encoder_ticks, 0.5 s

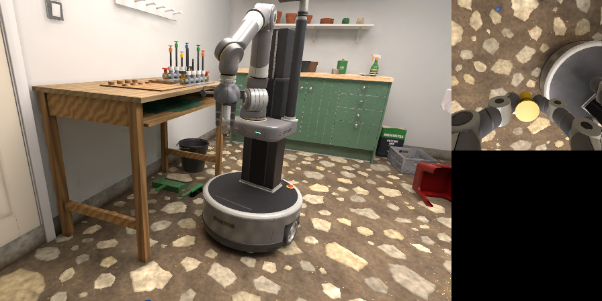R joints -54 8 -42 115 -15 72 134, 471 108 745, -4 -3 -100, -81 -59 5, 16, tips 0 -21 176, 30 94 176, 0 18 178, -30 95 176. Torso joints 426. Base. Camera 1311 700 999, -78 -54 -32, -58 81 5
1430,2140,1574,3359,1873,2868,3575,16,0,-21,176,30,94,176,0,18,178,-30,95,176,426,0,0,2048

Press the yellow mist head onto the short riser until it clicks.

1436,2141,1581,3361,1874,2865,3577,0,0,-15,173,30,95,176,0,7,175,-30,95,176,437,0,0,2048
